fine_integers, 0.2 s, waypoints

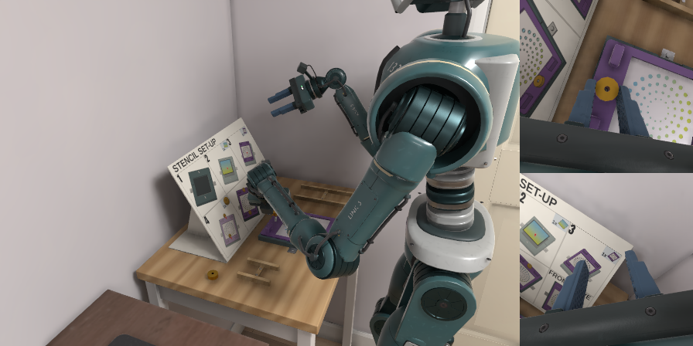R 503 -249 321, 87 27 -41, 47 -71 52, 46. L 428 -57 61, 7 -57 -82, -99 -13 0, 27. Base. Camera 45 861 674, 38 -81 -44, -91 -40 -4
50298,-24861,32129,22476,11108,16018,4560,42788,-5666,6083,20104,-17563,6266,2665,0,0,0

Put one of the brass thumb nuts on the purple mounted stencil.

50297,-24858,32131,22475,11108,16018,4560,42716,-5733,5831,20099,-17563,6271,0,-24,0,0
